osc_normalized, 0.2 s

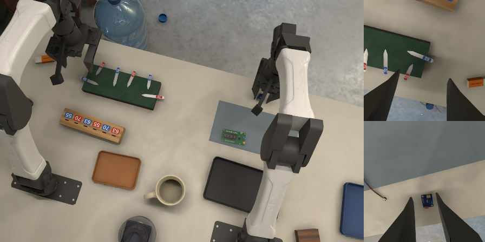R 482 -249 22, -3 -2 -100, 7 100 -2, 36. L 397 294 109, -2 -4 -100, -4 100 -4, 75. Camera 115 -81 943, 24 5 -97, 27 -96 1

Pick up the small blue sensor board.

[0.005, 0.009, -0.005, 0.003, -0.003, -0.022, 0.04, 0.000, 0.000, 0.000, 0.000, 0.000, 0.000, -1.00]
